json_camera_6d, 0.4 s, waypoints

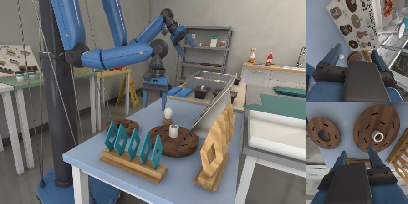R 5 15 756, -7 95 30, 98 13 -17, 66. L 189 -282 1005, 50 86 -6, 35 -26 -90, 94. Camera 409, 7 -95 -31
{"right": {"position": [0.005, 0.015, 0.756], "rotation": [0.203, -0.284, 0.937, 0.977, 0.126, -0.173], "gripper": 0.066}, "left": {"position": [0.189, -0.282, 1.005], "rotation": [0.791, -0.430, 0.436, 0.351, -0.264, -0.898], "gripper": 0.094}}

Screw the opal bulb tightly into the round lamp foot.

{"right": {"position": [0.049, 0.010, 0.869], "rotation": [-0.157, -0.312, 0.937, 0.985, 0.014, 0.170], "gripper": 0.066}, "left": {"position": [0.217, -0.331, 1.013], "rotation": [0.808, -0.547, -0.221, -0.139, 0.188, -0.972], "gripper": 0.094}}
